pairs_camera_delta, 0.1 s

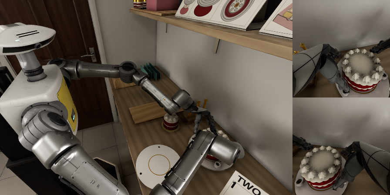R 367 253 683, -5 46 89, 99 -6 9, 104, tips 9 -10 133, 24 110 135, 7 112 136, -11 112 132. L 327 172 796, 21 96 19, -89 26 -37, 104, tips 9 10 133, 25 -112 135, 6 -112 135, -11 -113 131. Base. Camera 709, -2 -82 -58

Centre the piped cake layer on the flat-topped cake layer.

R: position x=+0 y=-22 z=-18 thumb thumb_x=+0 thumb_y=-1 thumb_z=+0 index index_x=+0 index_y=+3 index_z=-1 middle middle_x=+0 middle_y=+1 middle_z=+0 ring ring_x=+0 ring_y=+1 ring_z=+0 | L: position x=-2 y=-24 z=-15 rotation rx=-0.1 ry=+0.0 rz=+0.2 thumb thumb_x=+0 thumb_y=+0 thumb_z=+0 index index_x=+0 index_y=-1 index_z=+0 middle middle_x=+0 middle_y=+0 middle_z=+0 ring ring_x=+0 ring_y=+0 ring_z=+0 | base forward=+0 left=+0 turn_left=+0.0
